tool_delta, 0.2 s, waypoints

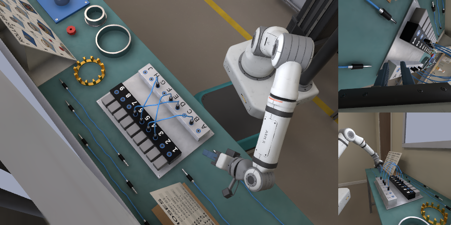R 164 1110 309, -55 66 51, -74 -67 8, 25. Base. Camera 1195, 2 92 39, 100 -2 0

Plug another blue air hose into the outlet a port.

R497474481500499455500 B500500500
